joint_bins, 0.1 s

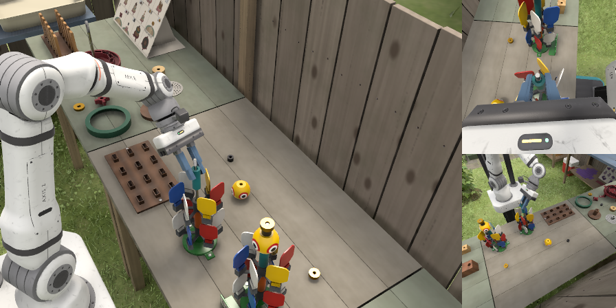R joints -27 10 118 -41 72 127, 461 51 1132, 11 -64 -76, -99 -17 0, 21. Torso joints 541. Base. Camera 98 -665 1939, 40 61 -68, 84 -54 1

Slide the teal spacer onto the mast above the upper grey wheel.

128 132 131 126 123 133 1 128 128 128 128
